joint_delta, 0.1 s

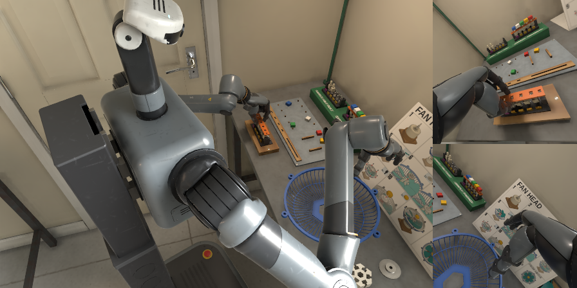R joints 22 49 -19 125 34 -89 43, 559 -233 194, 0 0 -100, 100 0 0, 96, tips 17 -13 122, 29 106 123, 6 107 125, -18 107 121. L joints 2 48 -29 131 14 -73 54, 494 200 78, 4 -6 -100, -100 -4 -4, 6, tips 16 -30 123, 25 -60 125, 6 -44 63, -13 -42 56. Torso joints 663. Base. Camera -68 -530 897, 31 62 -72, 86 -51 -7

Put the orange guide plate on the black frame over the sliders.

L502499499497500501500494t502492498i499508498m500500500r500500501 B500500500
